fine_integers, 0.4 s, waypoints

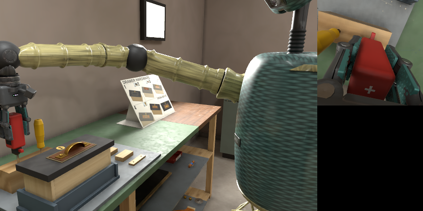R 913 53 995, 1 1 -100, 45 89 1, 42. Base. Camera 449 764 1257, 2 -97 -24, -100 -2 1
91313,5276,99477,7244,30491,152,4156,0,0,0

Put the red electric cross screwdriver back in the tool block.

91312,5264,98408,7236,30489,162,3003,-9,0,-2
